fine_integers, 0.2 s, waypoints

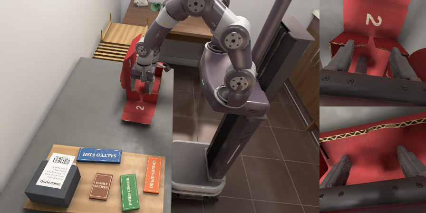R 394 -44 895, 0 0 -100, 8 100 0, 93. L 421 80 965, 1 0 -100, 100 -8 1, 72. Base. Camera 376 850 1636, -5 -71 -71, -99 -5 11
39422,-4423,89476,1190,31361,-50,9332,42083,8022,96457,23079,21279,138,7194,0,0,0

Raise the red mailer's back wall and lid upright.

39284,-4493,88185,1231,31460,-547,9398,42077,8150,95466,23140,21330,-73,7250,16,9,0
